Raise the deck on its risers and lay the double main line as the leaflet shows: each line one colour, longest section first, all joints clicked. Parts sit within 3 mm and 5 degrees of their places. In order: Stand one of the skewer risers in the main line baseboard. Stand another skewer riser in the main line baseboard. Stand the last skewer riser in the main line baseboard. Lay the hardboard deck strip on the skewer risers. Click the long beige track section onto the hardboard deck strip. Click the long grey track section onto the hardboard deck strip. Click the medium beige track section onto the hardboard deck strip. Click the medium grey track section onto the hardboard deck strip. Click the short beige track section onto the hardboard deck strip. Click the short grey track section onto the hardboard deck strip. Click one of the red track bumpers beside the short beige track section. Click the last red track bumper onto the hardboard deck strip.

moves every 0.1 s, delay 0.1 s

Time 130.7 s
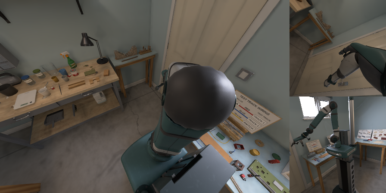C551 R541623387533589531483473595071t515488623i515606624m506543574e518530274

R501500500 B500500507
hold
hold
hold
B499500500
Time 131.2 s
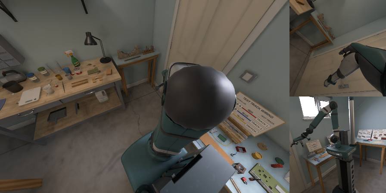C551 R541623386534589531483473595071t515488623i515606624m506543574e518530274

B495500500
B489500500
B483500500
B477500500
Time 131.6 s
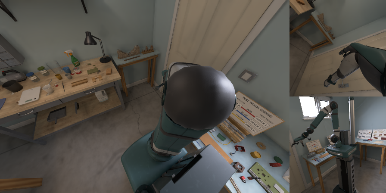C551 R541623386534589531483473595071t515488623i515606624m506543574e518530273

B471500500
B466500500
B461500500
B455500500
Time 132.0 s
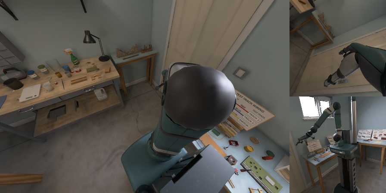C551 R541623386534589531483473595071t515488623i515606624m506543574e517530275

B451500500
B447500500
B443500500
B439500500
